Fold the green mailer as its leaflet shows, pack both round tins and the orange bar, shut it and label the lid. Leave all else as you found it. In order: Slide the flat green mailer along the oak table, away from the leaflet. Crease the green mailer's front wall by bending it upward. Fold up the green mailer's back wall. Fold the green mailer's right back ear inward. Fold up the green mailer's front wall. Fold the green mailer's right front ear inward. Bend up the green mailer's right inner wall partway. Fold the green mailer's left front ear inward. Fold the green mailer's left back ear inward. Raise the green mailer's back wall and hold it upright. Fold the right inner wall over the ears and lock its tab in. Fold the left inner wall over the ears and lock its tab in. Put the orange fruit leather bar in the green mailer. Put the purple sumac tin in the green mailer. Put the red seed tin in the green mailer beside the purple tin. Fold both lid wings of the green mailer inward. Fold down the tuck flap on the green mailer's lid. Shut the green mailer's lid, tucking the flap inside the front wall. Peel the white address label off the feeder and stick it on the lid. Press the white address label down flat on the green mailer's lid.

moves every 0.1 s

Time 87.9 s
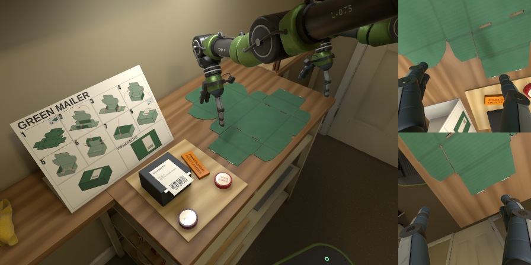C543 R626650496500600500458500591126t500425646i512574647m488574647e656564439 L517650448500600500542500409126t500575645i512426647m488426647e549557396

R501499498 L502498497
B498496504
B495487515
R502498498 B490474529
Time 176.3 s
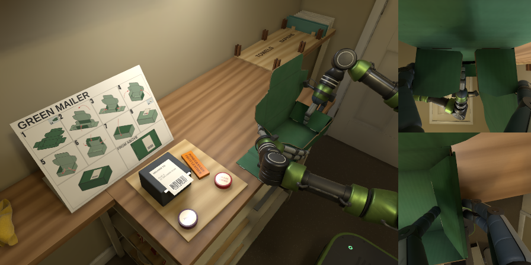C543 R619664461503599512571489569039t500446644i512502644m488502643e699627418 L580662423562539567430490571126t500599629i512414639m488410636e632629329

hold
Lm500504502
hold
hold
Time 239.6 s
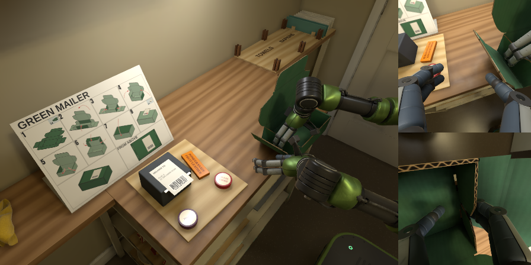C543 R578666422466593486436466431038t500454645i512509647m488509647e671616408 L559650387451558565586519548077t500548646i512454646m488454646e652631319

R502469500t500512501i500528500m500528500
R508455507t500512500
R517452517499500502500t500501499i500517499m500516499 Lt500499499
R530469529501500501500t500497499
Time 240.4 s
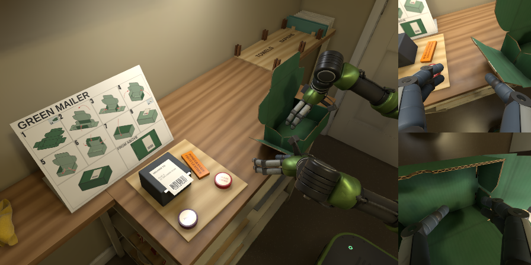C543 R594653439463592485438464431059t500462646i512538647m488537647e682621412 L558650387451558565586519548076t500547645i512454646m488454646e652631319

R535527536501500498500
R523536523501501497500
R513539511500501497500
R506535504
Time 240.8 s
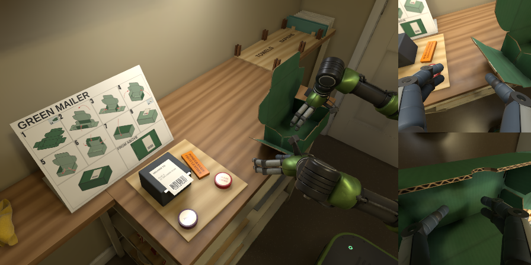C543 R601663446465593486436466431059t500461646i512538647m488537647e689624414 L558650387451558565586519548077t500548645i512454646m488454646e652631319

R503527501
R501517500
hold
R500510498499500500500t500495501
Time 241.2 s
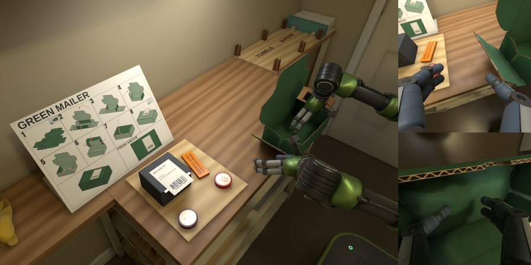C543 R602668447467593488435468431055t500466644i512538647m488537647e689624414 L559650387451558565586519548077t500548645i512454646m488454646e652630319

hold
Rt500493502
Rt500492502
Rt500491502 L504496506501498498500t500495500i500505500m500505500
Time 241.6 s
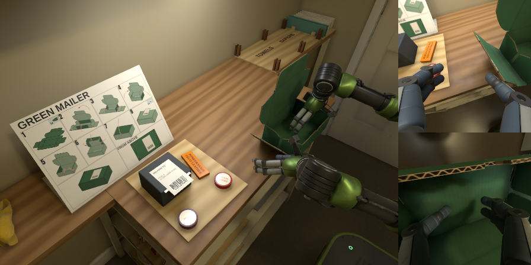C543 R602668447467594488435468431055t500466644i512538647m488537647e689624414 L559650387451558565586519548077t500548645i512454646m488454646e652631319

Rt500490502 L512491516503494494500
Rt500489503 L521487524506490489500t500495500i500505500m500505500
Rt500489503 L526484528508487485500t500495500i500505500m500505500
Rt500488503 L529484529510486483500t500497500i500502500m500502500
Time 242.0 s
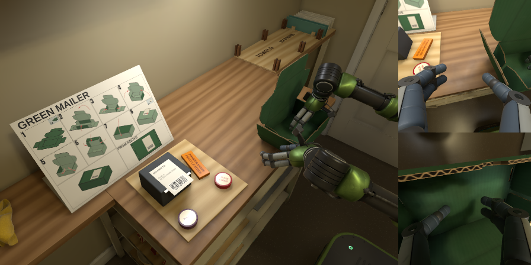C543 R601667447467594488435469431056t500464645i512538647m488537647e688624414 L565646394451560563582506558064t500541645i512460646m488460646e655630318

Rt500488502 L530486529511485482500t500490499i500508499m500508499
Rt500487502 L531489530511484482500t500483497i500513498m500513498
L531492531511484482500i500513499m500513499
Rt500486501 L529495531506486485500t500507501i500497501m500496501
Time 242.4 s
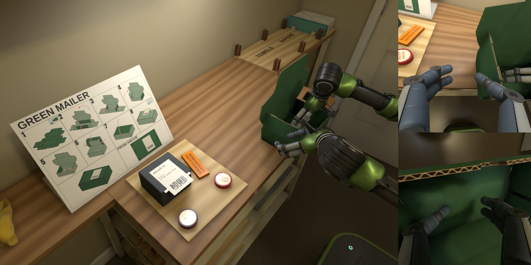C543 R601667447467594488435469431057t500464646i512538647m488537647e688624414 L575643403453563562569483570037t500525643i512471645m488472645e660630313

L523497530499491492500t500515503
Rt500486501 L516497530491497499500t500517503
Rt500485501 L510497529484502505500t500511501
L508499529482504506500t500507500m500499500
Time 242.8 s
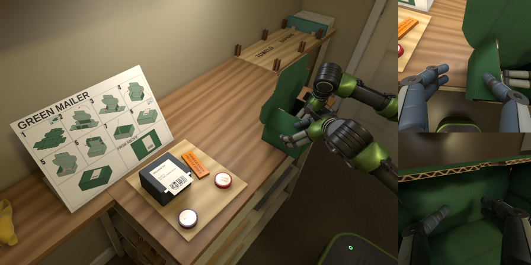C543 R601667446467594488435469431057t500463646i512538647m488537647e688624414 L580642412451569553566489574062t500542646i512463647m488463647e657630312

L510504529483503503500t500504500
Rt500485501 L512511528487502499500t500503500
L513518527490501496500t500502500
Rt500484501 L511525524492501494500t500501500
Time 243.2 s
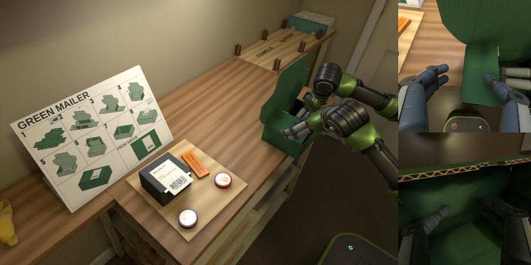C543 R601667446467594488435469431058t500463646i512538647m488537647e688624414 L583645419452576545568499574063t500543646i512463647m488462647e649631318

L508530520493501493500
Rt500484500 L505528514494500494500t500500499
Rt500483500 Lt500499499
L501509504t500498500
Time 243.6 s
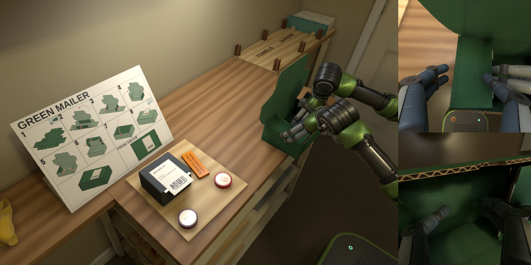C543 R601667446467594488435468431057t500463645i512537647m488537647e688624414 L585654424457582539568500574061t500541645i512463647m488462647e646631322

hold
Lt500499500
Rt500482501i500501500 Lt500499500
L500502502499500499500t500496500i500504500m500504500
L501507500496501492500t500495500i500505500m500505500
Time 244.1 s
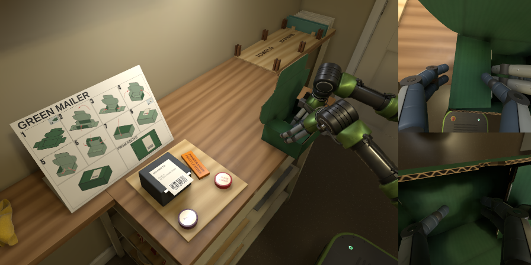C543 R601667446467594488435468431058t500462645i512537647m488537647e688624414 L586654424458582539568500574059t500539645i512463647m488463647e646631323

L501512499493501484500t500495500i500505500m500505500
L501516499489501480500t500495500i500505500m500505500
Rt500482501 L500516499486500480500t500495500i500505500m500505500
L499515500484501483500t500495500i500505500m500505500
